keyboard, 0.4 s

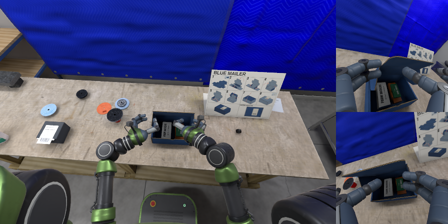R 90 621 352, -8 55 83, 97 24 -7, 40, tips 0 -29 130, 12 28 131, -12 28 131. L -82 627 374, 44 15 89, 87 -30 -38, 39, tips 0 29 129, 12 -28 131, -12 -28 131. Base. Head 3 57. Camera 1792, 0 84 54, 100 0 0

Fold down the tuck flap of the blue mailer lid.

R> a26 r53 w24 k18 q3 j5 L> d29 f5 w71 k19 e6 j10
